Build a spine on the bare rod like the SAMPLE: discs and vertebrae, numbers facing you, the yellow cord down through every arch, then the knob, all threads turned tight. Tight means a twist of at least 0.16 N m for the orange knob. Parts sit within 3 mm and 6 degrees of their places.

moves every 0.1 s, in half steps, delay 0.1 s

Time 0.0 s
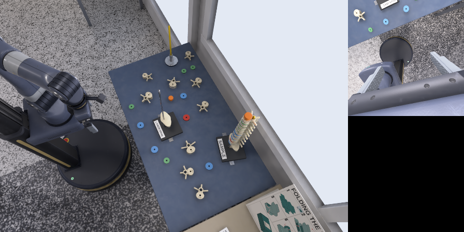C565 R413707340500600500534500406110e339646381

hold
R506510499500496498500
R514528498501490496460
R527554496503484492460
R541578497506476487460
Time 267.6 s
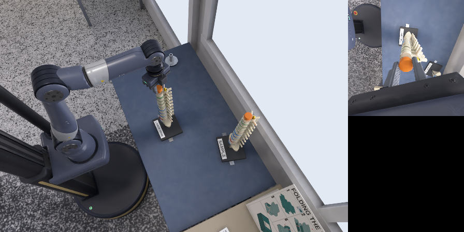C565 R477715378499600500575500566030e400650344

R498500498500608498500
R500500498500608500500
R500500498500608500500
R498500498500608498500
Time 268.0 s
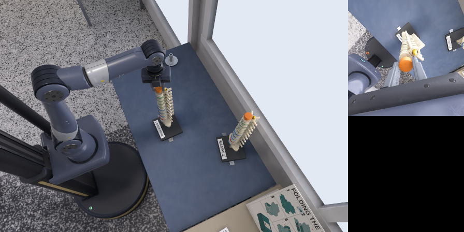C565 R477715378499600500600501491030e400650344

R498500498500608498500
R498500498500606500500
R498500498500610500500
R498500498500610500500
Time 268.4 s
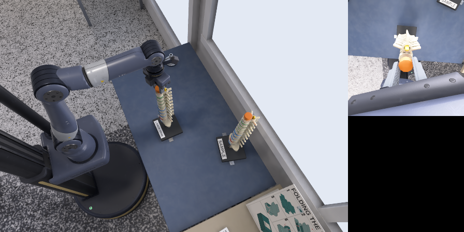C565 R477715378500600500563500423030e400650344

R498500498500608500500
R498500498498606500500
R498500498498608500500
R498500498500608500500
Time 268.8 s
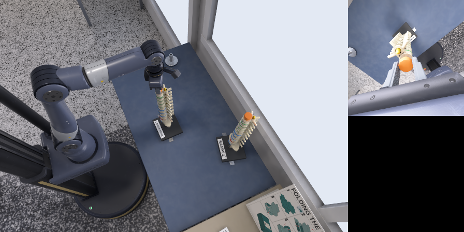C565 R477715378500600500487500401030e399650344

R498500498500610500500
R498500498500610500500
R498500500500608500500
R498500500500608500500
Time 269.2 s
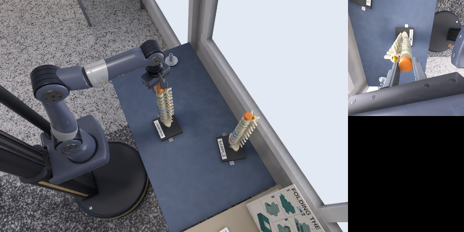C565 R477715378500600500419500441030e399650344

R498500500500608500500
R498500498500608500500
R498500498500608500500
R498500498500608500500
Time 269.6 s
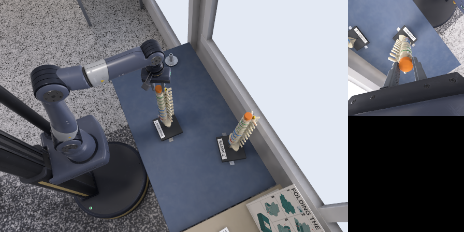C565 R477715378500600500401500517030e400650344

R500500500500600500500
R500500500500564500500
hold
hold
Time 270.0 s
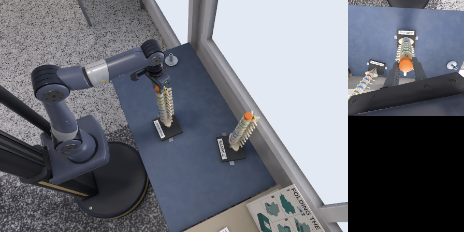C565 R477715378500600499434500575030e400650344

R500500498500500500500
R500500498500500500510
R500500498500500500509
hold
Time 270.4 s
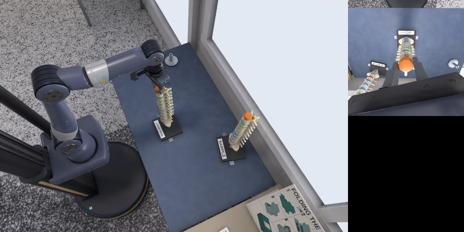C565 R477715378500600499435500576037e400650344

R498498500
R498498500500492500500
R498498498500456500500
R498498498500416500500
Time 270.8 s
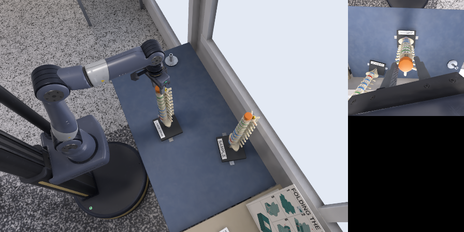C565 R477715378500600499430500572039e400650344

R498498498500396500500
R500500498500392500500
R500500498500390500500
R498500498500392500500
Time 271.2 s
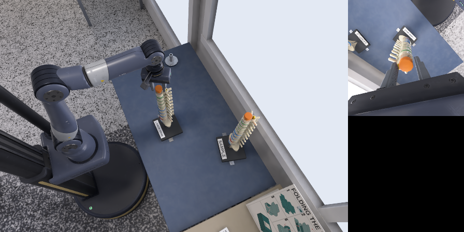C565 R477715378500600499400500503039e400650344

R498498500500392500500
R500498500500394500500
R500500498500394502500
R498500498500392502500
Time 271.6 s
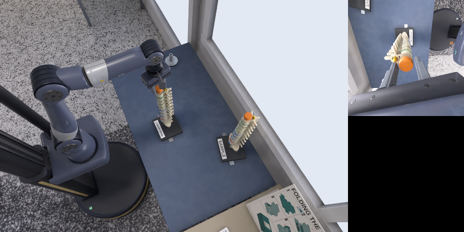C565 R477715378501600499429500430039e399650344

R498498498500392500500
R498498500500390500500
R500500500500390500500
R500500500500392500500
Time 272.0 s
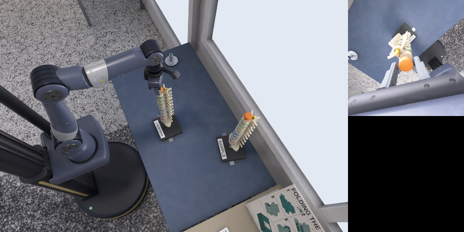C565 R477715378500600500502500400039e399650344

R498500498500394500500
R498498498500392500500
R498498498500392500500
R500498498500392500500
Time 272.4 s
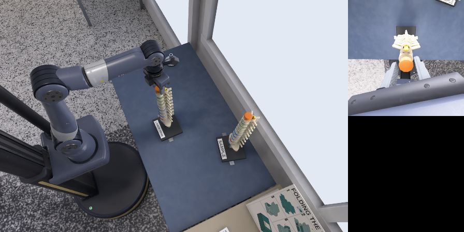C565 R477715378500600500573500432039e399650344

R500500498500392500500
R498500500500392500500
R498500500500392500500
R498498498498392500500
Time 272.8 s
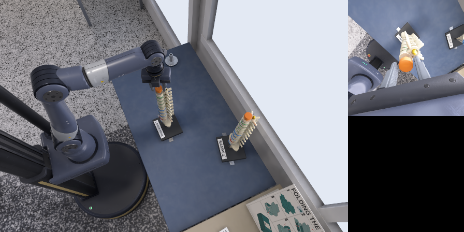C565 R477715378500600501600500506039e399650343

R500498498498392500500
R498500500500392500500
R498500498500392500500
R498498498500392500500
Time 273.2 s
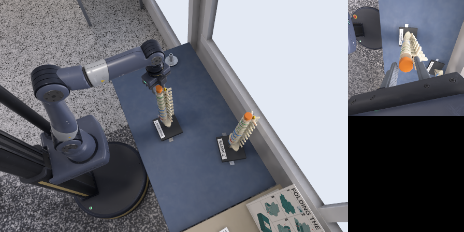C565 R477716378500600500564500577039e400650344

R500498498500394500500
R500500498500400500500
R498500498500436500500
R498500500500476500500
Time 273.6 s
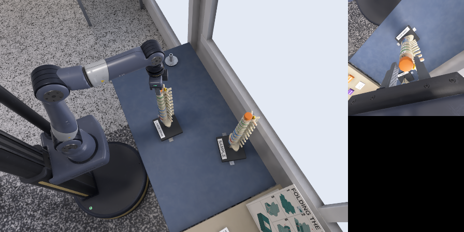C565 R477715378500600500496500600039e400650344

hold
R500498498500500500461
hold
hold
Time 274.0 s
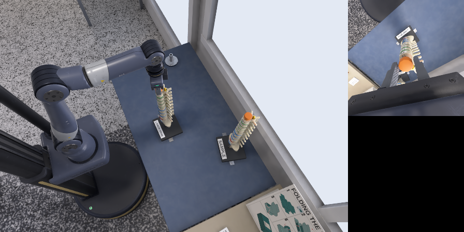C565 R477715378500600500491500600032e400650344

hold
R498500498500508500500
R498500498500546500500
R498500500500586500500
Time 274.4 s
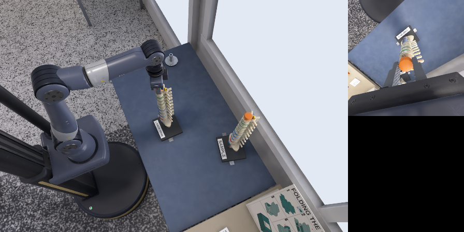C565 R477715378500600500497500600030e400650344

R498500500500604500500
R498500500500608500500
R498500500500608500500
R498500500500606500500
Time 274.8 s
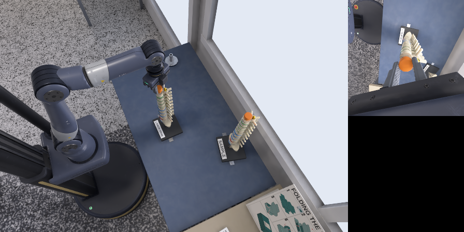C565 R477715378500600500568501573030e400650344

R498500500500606500500
R498500500500610498500
R498500500500608498500
R500500500500606498500
